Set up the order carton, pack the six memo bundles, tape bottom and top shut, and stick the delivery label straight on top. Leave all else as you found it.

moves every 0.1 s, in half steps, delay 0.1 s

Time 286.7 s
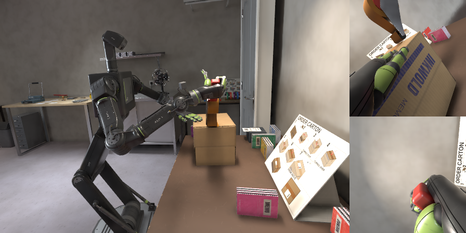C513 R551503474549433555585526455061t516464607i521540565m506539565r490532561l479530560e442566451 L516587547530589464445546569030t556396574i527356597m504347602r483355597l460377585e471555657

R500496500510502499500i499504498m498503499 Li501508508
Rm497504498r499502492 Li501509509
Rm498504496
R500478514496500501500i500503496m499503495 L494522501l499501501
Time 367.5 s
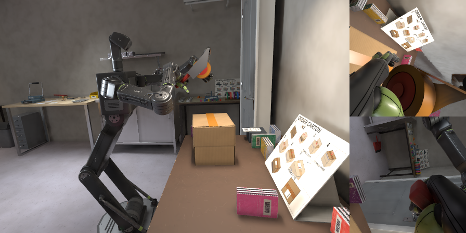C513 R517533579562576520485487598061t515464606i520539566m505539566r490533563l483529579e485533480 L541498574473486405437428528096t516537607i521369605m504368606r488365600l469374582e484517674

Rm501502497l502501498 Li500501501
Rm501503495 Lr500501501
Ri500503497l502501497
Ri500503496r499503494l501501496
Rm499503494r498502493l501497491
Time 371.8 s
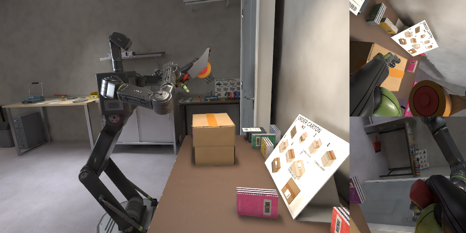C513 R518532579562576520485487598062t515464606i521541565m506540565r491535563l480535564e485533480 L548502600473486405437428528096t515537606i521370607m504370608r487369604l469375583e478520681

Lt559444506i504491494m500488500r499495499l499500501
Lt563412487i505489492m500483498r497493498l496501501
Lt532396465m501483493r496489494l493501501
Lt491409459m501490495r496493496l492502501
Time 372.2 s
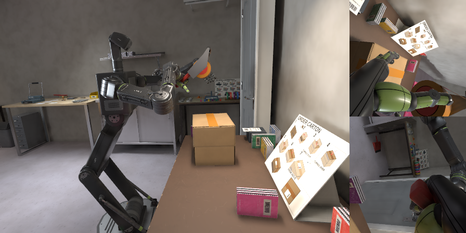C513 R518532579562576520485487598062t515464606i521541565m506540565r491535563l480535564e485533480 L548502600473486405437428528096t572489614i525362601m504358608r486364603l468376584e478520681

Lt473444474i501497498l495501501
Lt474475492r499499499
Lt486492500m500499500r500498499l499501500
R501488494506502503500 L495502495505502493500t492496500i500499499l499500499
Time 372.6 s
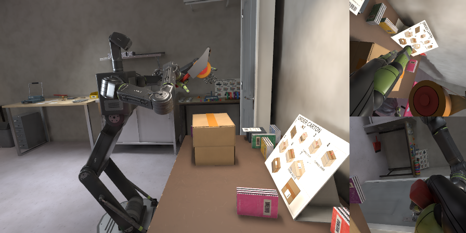C513 R518532579562576520485487598062t515464606i521541565m506540565r491535563l480535564e485533480 L548502600473486405437428528032t561399574i527356597m505347602r482357599l461379588e478520681

R510472485517506510500 L489512488510506483500i500499498r500499499l499499498
R517462478526510516500 L484518484513510476500m500500499l499498497
R517456476528512518500 L484520482514510472500m500498498
R517456478528512518500 L484518484514510472500i500499498m500499499l500499499
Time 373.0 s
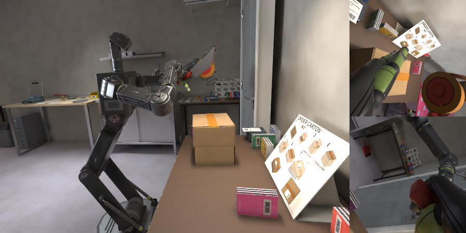C513 R520527576555579528492472596062t515464606i521541565m506540565r491535563l480535564e483534478 L546506598467498406429435526029t556396574i526357598m505347602r483356598l460378586e478520681

R517458480528512518500 L482518485514510474500t501501500i500499498m500501500
R519460480528512518500 L482518485514510474500m500502502
R519460480528510516500i500501498m500500498r499503495 L482518485514510472500t500500501
R517462478528510516500i499502497m500501497r499503494l503503500 L482518485514510472500
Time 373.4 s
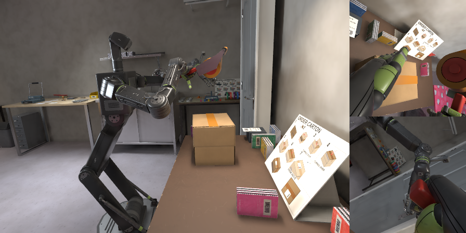C513 R525519573546579541507451587062t515464606i521541565m506540565r491535563l480535564e481536475 L543511595461515409419448526028t556396574i526359600m505347602r483355597l460377585e478521681

R517460478528512518500i499503496m500502496r499502493l502504500 L482518483514508474500
R517460478528512518500m499503495r499502492 L482518483514508474500
R517462480526512516500r499501491l502504499 L482520485514510474500e500498500
R517462480526512516500i500503495m499503495r498501491l502503499 L482520485514510474500e500498500
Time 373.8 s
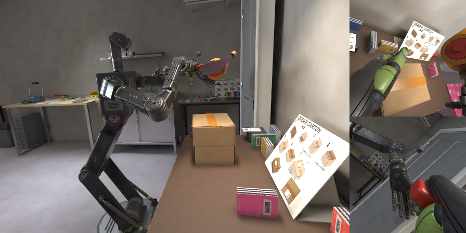C513 R529510569537574555523435572062t515464606i520541565m505539565r491534562l480538565e479539474 L539516592460533414411463527028t555396575i526359600m505347602r483355597l460377585e478522681

R517462480526510518500 L482518485514510472500e500500500
R517462480526510518500 L482520485514510472500e502502498
R517462480526512518500 L482518485514510474500
R517462480526512518500 L480518485514510474500
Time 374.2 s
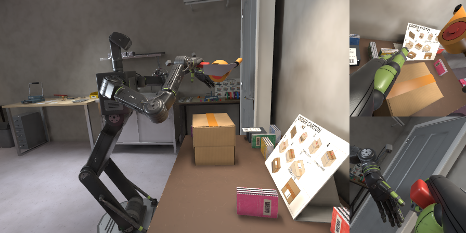C513 R533503565531566568539426554061t515464606i520541564m505539565r490533561l479539565e478540474 L536522589462549422407479532028t555396575i526359600m505347602r483355597l460377585e477522682

R515460482526512516500 L480518483514508472500
R515464482526512516500 L480520483514508474500
R515462482526512518500e500498498 L480520485514510474500
R517464482526512518500 L480520485514510474500
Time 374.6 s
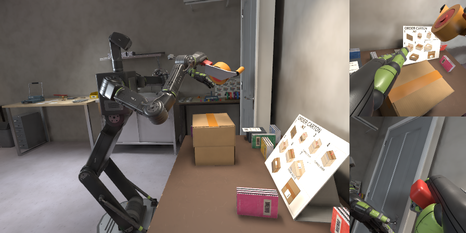C513 R537495562529556578553423536061t515464606i520541564m505539565r490533561l479539565e477542474 L533526586468563429407493536028t555396575i526359600m505347602r483355597l460377585e476522682

R517462480526512518500 L480520485514510474500
R515462482526510518500 L480520485514510472500
R514464484524510517500 L480520485514510472500
R514464484526512518500 L480520485514510474500e500498500
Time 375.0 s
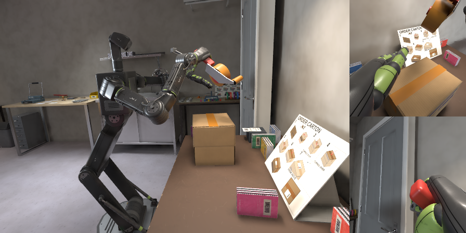C513 R542486558527540587569428511061t515464606i520541564m505539565r490533561l479539565e478542475 L529532583479577440411510544028t555396575i526359600m505347602r483355597l460377585e476523683

R515464482526512518500 L480520485514510474500e500498500
R515464482526512518500 L480520485514510472500e503500496
R514464484526512518500 L480522485514510474500e502500498
R512462486526512518500i501501499m501501499r500504498 L480520485514510474500e502504498
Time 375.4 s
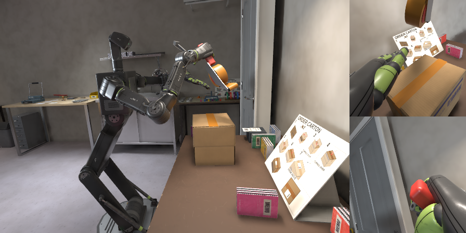C513 R545480554530527592578438493061t515464606i520541565m505539565r490533561l479539565e479543478 L526537580489585449417521552028t555396575i526359600m505347602r483355597l460377585e476522683

R514464484526512520500i502502498m501502499r500505499l502502499 L480522485514508474500e505508493
R514464484526510520500i503504497m502503498r500505500l502503499 L478522483514510474500e505508495
R514464484526510520500i503503497m501504497r500505498 L478522483514510472500e505508495
R514462484528512520500i502503496m501504496r499504496 L480524481514510474500
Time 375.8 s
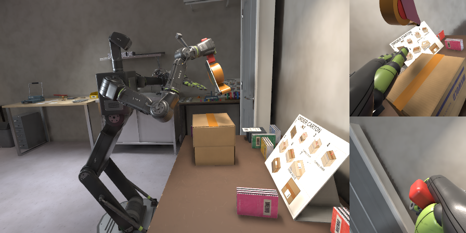C513 R550471550535510593586457472062t515464606i521541566m506540566r491535564l479541566e483543483 L523543577506591460428532561028t555396575i526359600m505347602r483355597l460377585e476523682

R512464486528512520500i500502495m499503495r499502494 L481530479511508477500
R513470482526512518500 L481534475511508479500
R511476475526510516500 L482538469508506483500
R509486465526508514500 L483546459506504487500
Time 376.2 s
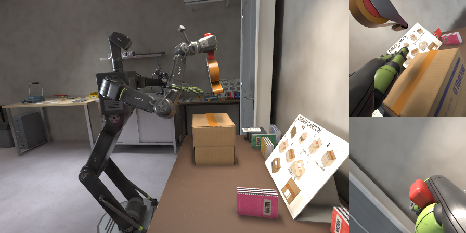C513 R553464547541497591588475459062t515464606i522541565m506540565r491535563l479541566e486542490 L520549573518592466437537568028t555396575i526359600m505347602r483355597l460377585e478527680

R504500456527506512500 L484552453505504491500
R501514448527506510500 L487558448505502495500
R500524441527504508500 L488564444503500496500
R497534433527502506500e470550484 L488566442
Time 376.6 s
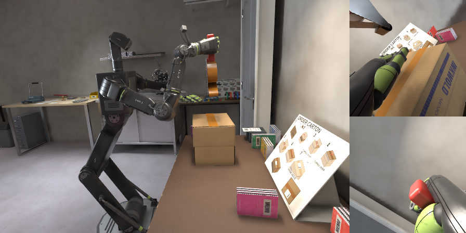C513 R556465536547480586587495451062t515464606i521541565m505540565r491535563l479541566e486546492 L517563562524592470441539571028t555396575i526359600m505347602r483355597l460377585e482536671

R492546424526502502500e459558478 L490566440
R491554418526502500500e450566481 L491562448
R492558414528500500500 L491556460
R489562418527500498500 L493546477
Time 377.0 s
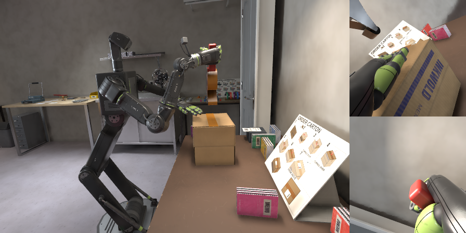C513 R555476518549464579586507450062t515464606i521541565m505540565r491535563l479541566e477559488 L516577550525592470441539571028t555396575i526359600m505347602r483355597l460377585e485548660

R491566422527500498500 L495538493e493520493
R491572432522500499500 L498532502
R493580447518500499500 L499532504
R495566465512500500500 L497526504
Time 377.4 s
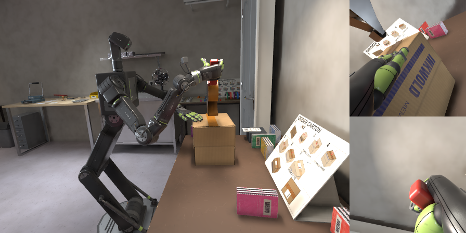C513 R554491501548449572587514452062t515464606i521541565m505540565r491535563l479541566e463571485 L515585547525592469442540571030t555396575i526357598m505346601r483355597l460377585e483554657

R498530486506500501500 L497520504i501499499r500501501
Lr500501502
Lm500503504
R499496504502500500500 Li502501501m500504505
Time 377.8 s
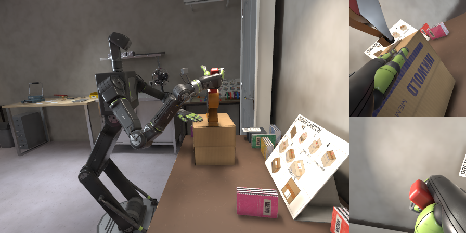C513 R554498498548447570587516453062t515464606i521541565m505540565r491535563l479541566e457576484 L515587547527591468443542570033t555396575i526354594m504344598r482353594l460376584e481556657

Li502501501m500505506
Li502502501r500504505l500502502
R498496502502500502500 Li502503502m500505506r500504505
R498498502 Li502503503m500506507r500505505
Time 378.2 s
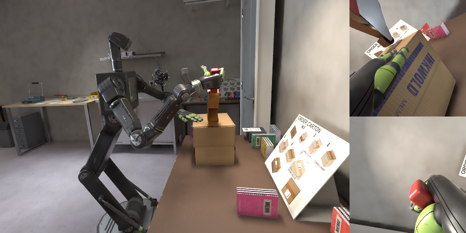C513 R554498498548446570587516453062t515464606i521541565m505540565r491535563l479541566e457576484 L515587547527591468443542570032t555396575i526354594m504344599r482353595l460376584e481556657

R496508497504500501500 Li502502501m500506507
R497522494 Li502502500m500506507l500501502
R497528492504502501500 Li502501499r500504504l500501502
R496528487504502501500 Li502500498m500506507
